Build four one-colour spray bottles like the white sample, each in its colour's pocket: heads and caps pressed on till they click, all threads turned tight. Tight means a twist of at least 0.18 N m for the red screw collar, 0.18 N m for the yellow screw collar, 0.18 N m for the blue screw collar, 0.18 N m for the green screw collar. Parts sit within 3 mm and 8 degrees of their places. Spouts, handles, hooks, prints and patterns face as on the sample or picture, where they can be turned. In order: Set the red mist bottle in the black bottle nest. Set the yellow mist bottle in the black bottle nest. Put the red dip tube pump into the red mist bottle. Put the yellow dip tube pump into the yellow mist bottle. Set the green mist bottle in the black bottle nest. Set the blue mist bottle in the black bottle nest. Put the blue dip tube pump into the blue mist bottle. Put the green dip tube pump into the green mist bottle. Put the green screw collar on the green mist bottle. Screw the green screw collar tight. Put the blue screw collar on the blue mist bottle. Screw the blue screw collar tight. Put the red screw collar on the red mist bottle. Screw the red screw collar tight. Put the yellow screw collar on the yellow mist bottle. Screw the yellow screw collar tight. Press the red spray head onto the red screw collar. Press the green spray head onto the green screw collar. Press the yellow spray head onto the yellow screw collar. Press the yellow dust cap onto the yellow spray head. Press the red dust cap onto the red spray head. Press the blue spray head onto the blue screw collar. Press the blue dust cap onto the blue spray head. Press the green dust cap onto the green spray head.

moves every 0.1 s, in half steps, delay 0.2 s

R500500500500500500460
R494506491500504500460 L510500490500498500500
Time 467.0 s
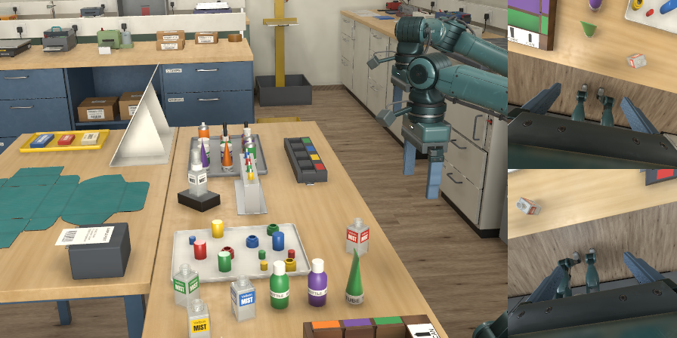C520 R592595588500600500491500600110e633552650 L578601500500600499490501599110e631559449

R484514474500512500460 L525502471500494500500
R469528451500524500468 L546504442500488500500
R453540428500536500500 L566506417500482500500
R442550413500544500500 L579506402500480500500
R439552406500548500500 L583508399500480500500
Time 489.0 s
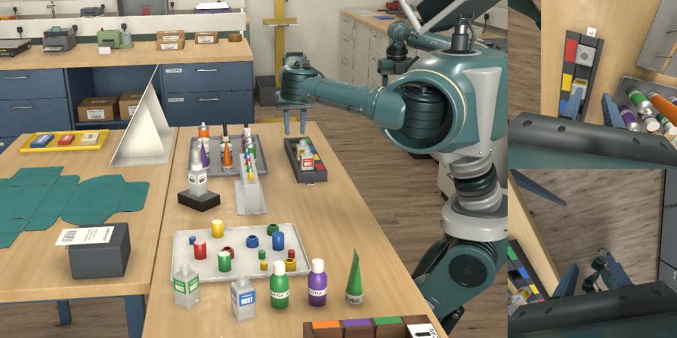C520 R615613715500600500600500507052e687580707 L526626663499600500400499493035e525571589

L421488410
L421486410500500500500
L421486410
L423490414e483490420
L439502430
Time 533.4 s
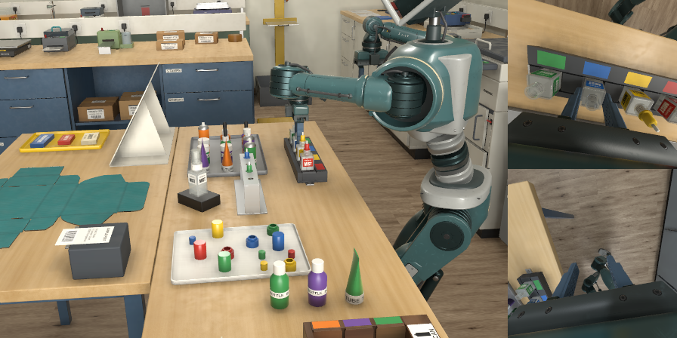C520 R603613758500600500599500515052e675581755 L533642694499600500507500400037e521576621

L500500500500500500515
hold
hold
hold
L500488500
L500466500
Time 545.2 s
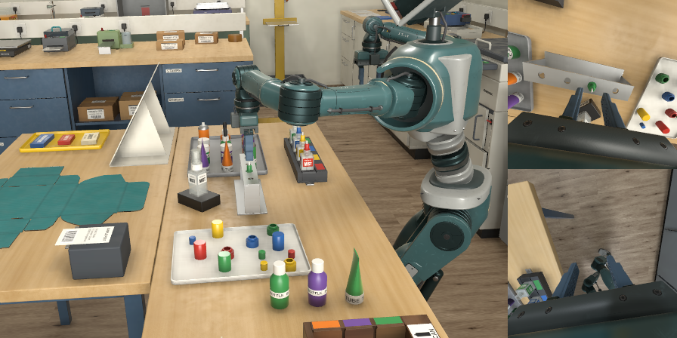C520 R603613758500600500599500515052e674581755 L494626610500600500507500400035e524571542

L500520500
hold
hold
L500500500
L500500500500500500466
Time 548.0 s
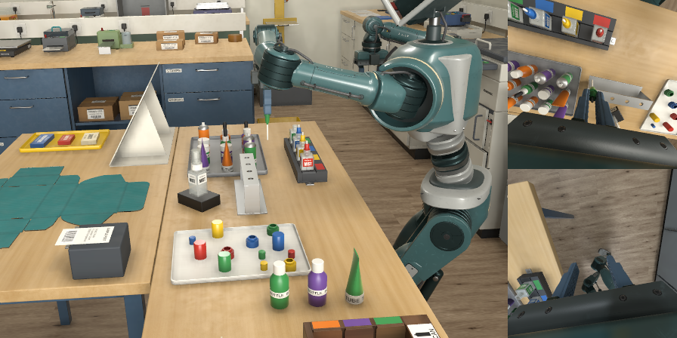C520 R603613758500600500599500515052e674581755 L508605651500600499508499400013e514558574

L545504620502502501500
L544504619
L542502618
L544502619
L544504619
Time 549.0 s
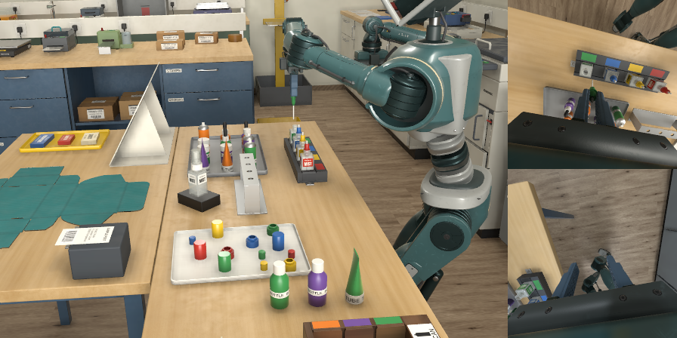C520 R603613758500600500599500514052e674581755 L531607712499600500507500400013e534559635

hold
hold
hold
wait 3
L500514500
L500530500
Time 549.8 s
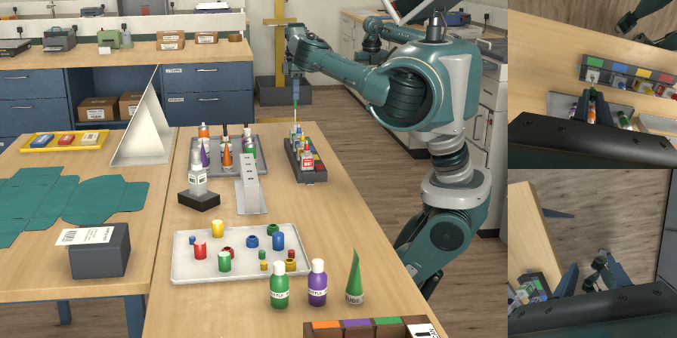C520 R603613758500600500599500514052e674581755 L531611715499600500507500400013e538562640

L500544500
L498548499
L500552500
L500552500
L500548500
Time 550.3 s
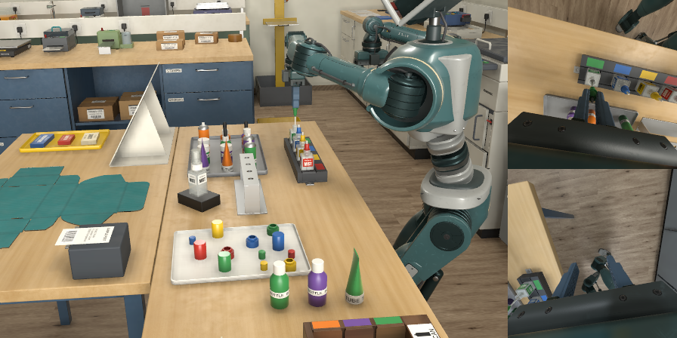C520 R603613758500600500599500514052e674581755 L531621715499600500507500400013e537567640

L500542500
L500534500
L500526500
hold
hold
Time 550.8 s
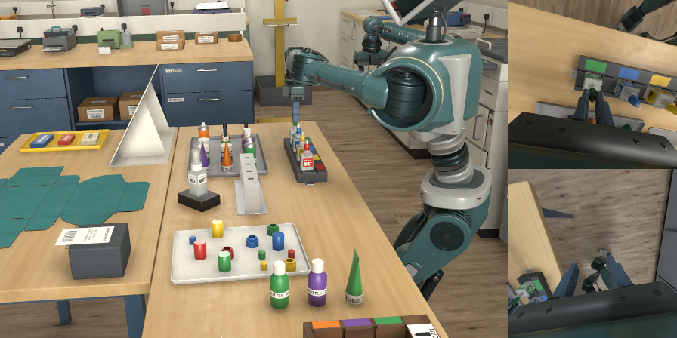C520 R603613758500600500599500514052e674581755 L531631715499600500507500400013e536572640

L500502500
hold
L500502500501500498514
hold
hold
hold
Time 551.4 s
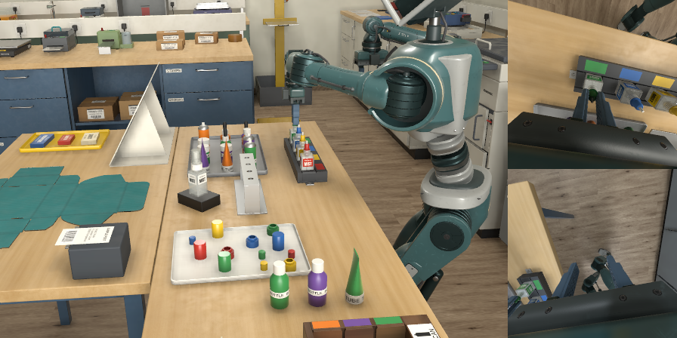C520 R603613758500600500599500515052e674581755 L531633715499600500507501400020e536572640

L500494500
L500476500
L499456494500498500500
L496440475500494500500
L491440447500488500518
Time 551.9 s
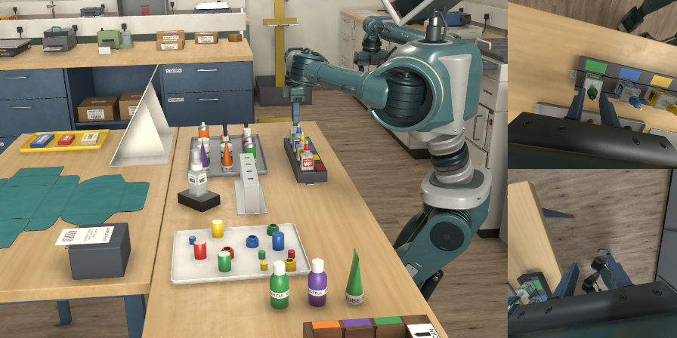C520 R603613758500600500599500514052e674581755 L531630715499600501507501400027e536572640

L485464414498480499500
L482492390498474499500
L480508379500472500500
L480512376500472500500
L480512376498472499500
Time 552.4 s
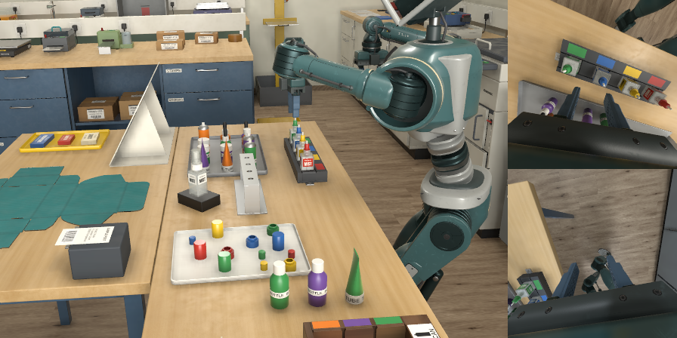C520 R603613758500600500599500515052e675581755 L529621695499600501523501403045e524563624

L481512374498472499500
L480512376498472499500
L480512376498470499500e489492377
L480512376498470499500
L480512376498472499500
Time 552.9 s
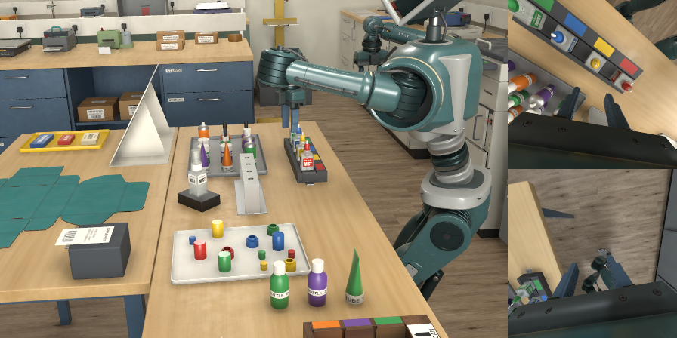C520 R603613758500600500599500515052e675581755 L524624663499600501546501411045e513561592

L480512376498472499500
L481512374498472499500
L480510376498472499500
L480510376497472500500
L480512376497470500500
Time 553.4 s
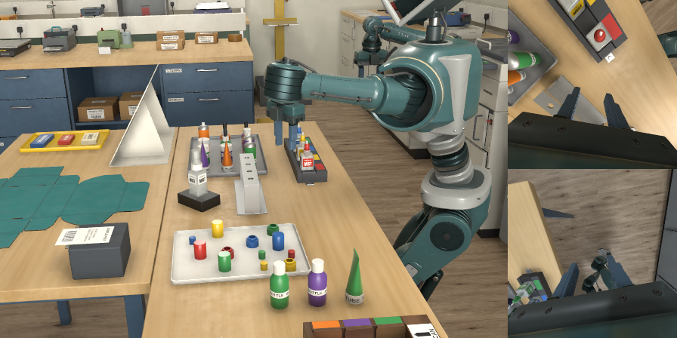C520 R603613758500600500599500515052e674581755 L519627630500600501567501426045e517563559

L480512376500470500500
L480510376500472500500
L480510379498472499500
L480510379497472500500
L480510376497472500500
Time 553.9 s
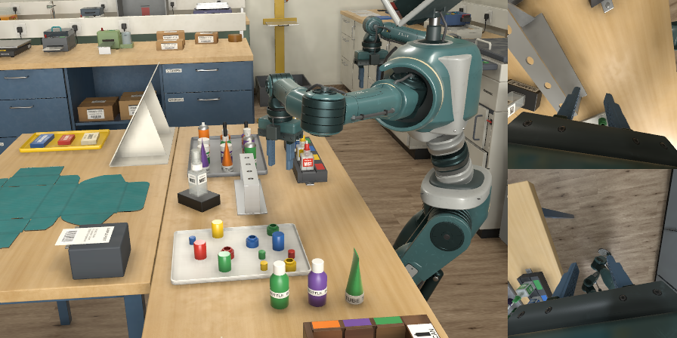C520 R603613757500600500599500515052e674581755 L515629598500600501584501446045e535572528

L478512375498472499500
L479516380498472499500e588538459
L484530401497478500500
L487546428499484502500
L493554458500490500500
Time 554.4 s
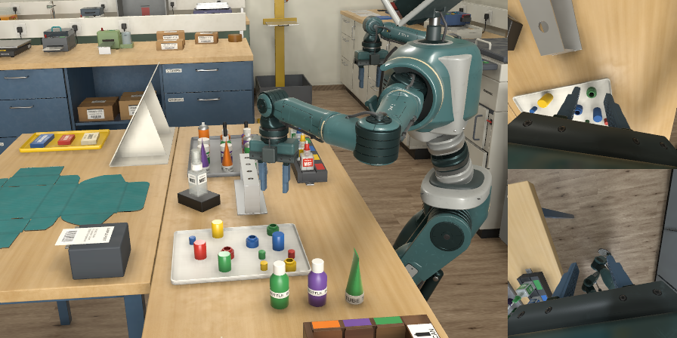C520 R603613757500600500599500514052e674581755 L510634564500600501596500471045e562584511

L497550483
L498530496
L500512500
hold
hold
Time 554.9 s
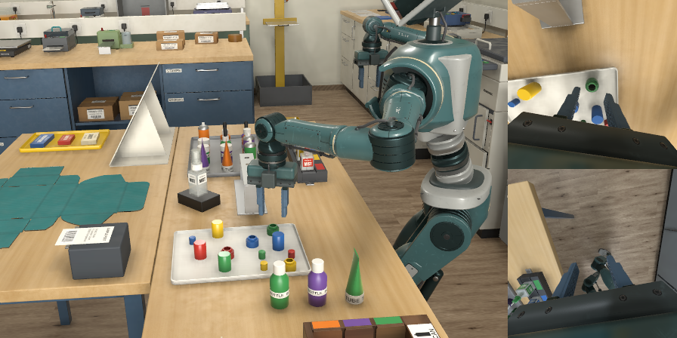C520 R603613758500600500599500514052e674581755 L509644558500600501597500475045e566584509

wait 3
L499514502
L499530502
L502544501
L502548501
L500540500
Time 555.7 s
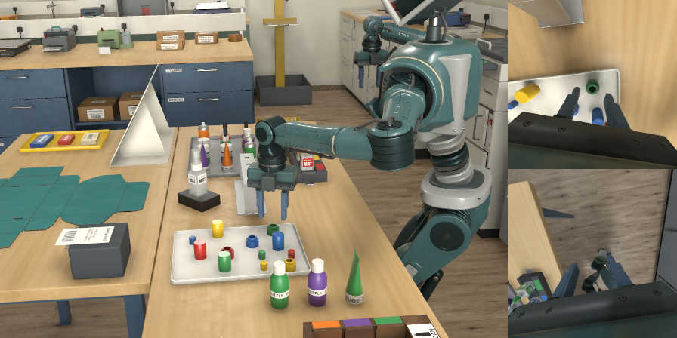C520 R603613758500600500599500515052e674581755 L509647559500600501597500475045e565584510

L499528502
L500514500
hold
L500500500
hold
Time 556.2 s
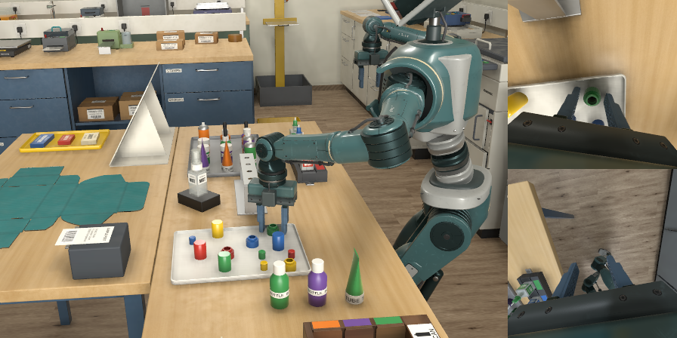C520 R603613758500600500599500515052e674581755 L509656559500600501597500475045e563583510

L500500500500500500460
L500500500500500500460
L500500500500500500460
L500500500500500500466
hold
hold
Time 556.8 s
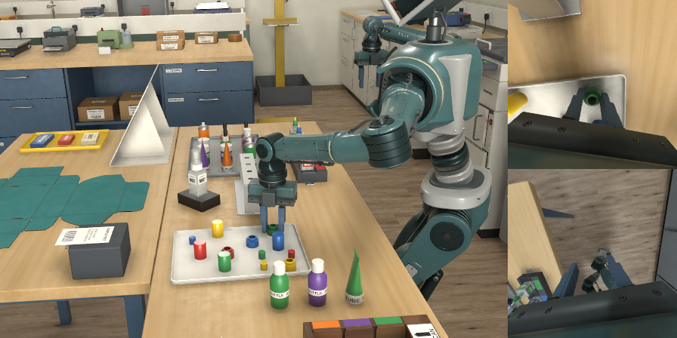C520 R603613758500600500599500515052e674581755 L509656559500600501597500475029e564583510

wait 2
L500496500
L499474502
L500450507e510510497
L505428531
L510420559
L514438591
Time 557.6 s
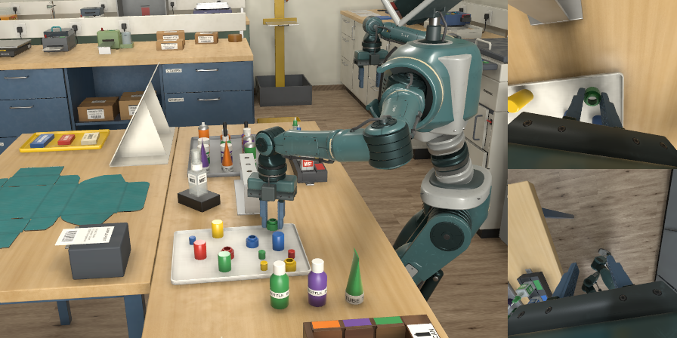C520 R603613758500600500599500514052e674581755 L509651559500600501597500475028e564584510

L519462616498502499500
L519478629
L521482630
L521482630503502500500e402452580
L523482631
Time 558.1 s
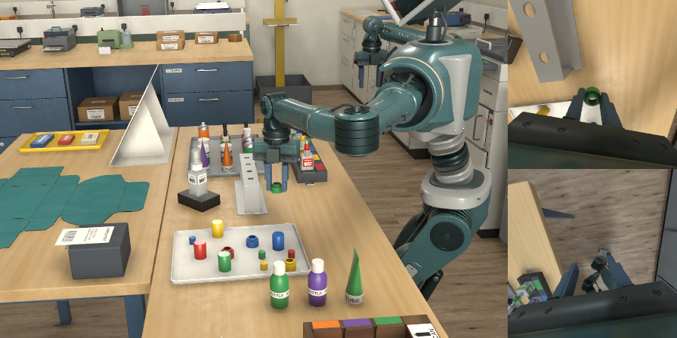C520 R603613758500600500599500514052e674581755 L513637584500600499597500474028e547578518

L520480631
L520482631503502500500
L518482630e437462624
L520482631
L520480631500502500500e463462636
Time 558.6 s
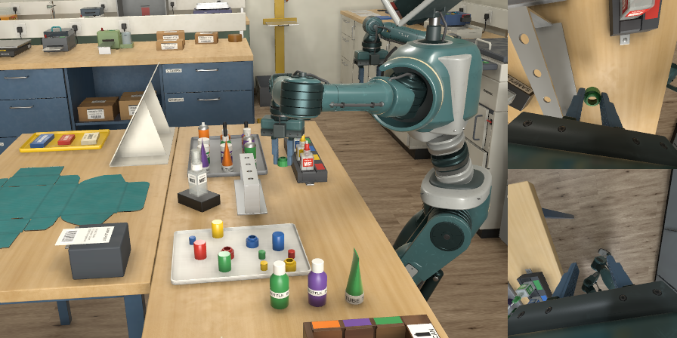C520 R603613758500600500599500515052e674581755 L518632618500600500596500473028e523566544

L521482630e487432643
L519482629e507420642
L518480630502502501500e518444635
L518480630e519478629
L519480629
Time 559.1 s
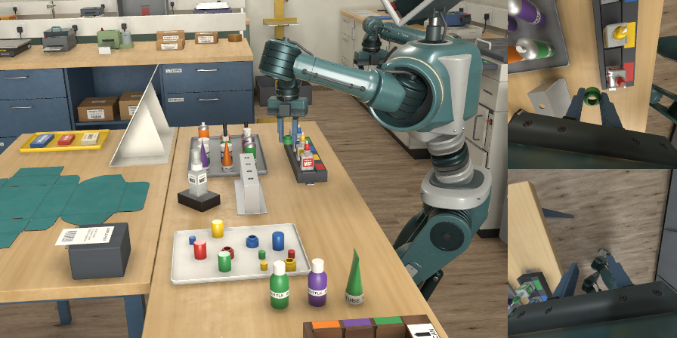C520 R603613758500600500599500515052e674581755 L522627652500600499596500472028e516552581

L518480630502502501500
L518482630
L518482630500502500500
L518484628
L516490619503502500500
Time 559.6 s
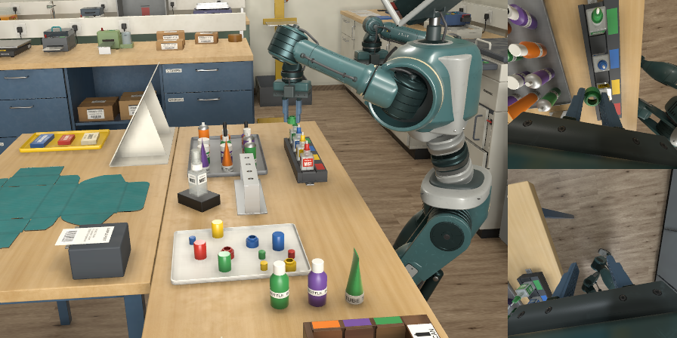C520 R603613758500600500599500515052e674581755 L527622687499600499595501470028e523551614

L512502604
L506528565502502501500
L502550528
L497554505
L496544499
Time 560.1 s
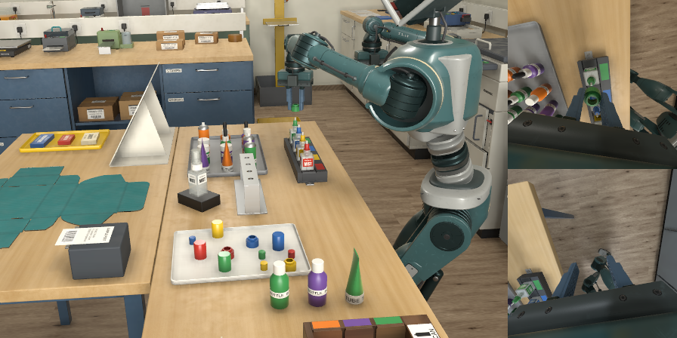C520 R603613758500600500599500514052e674581755 L532621714500600500595500469028e538561640

L498526499
L498508499
hold
hold
hold
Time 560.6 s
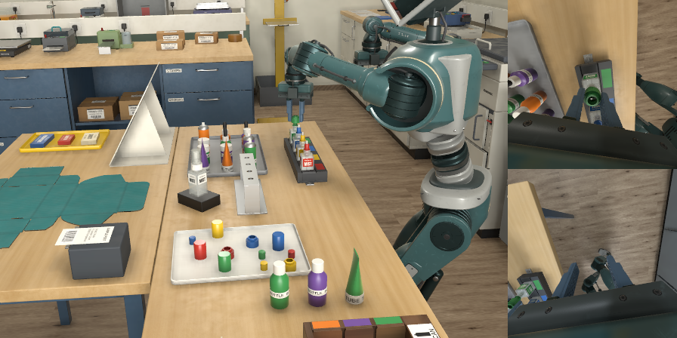C520 R603613758500600500599500515052e674581755 L531631715499600500595501468028e538565641

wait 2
L499502502
L499504502
L499512502
L500518500
L500518500
L500516500
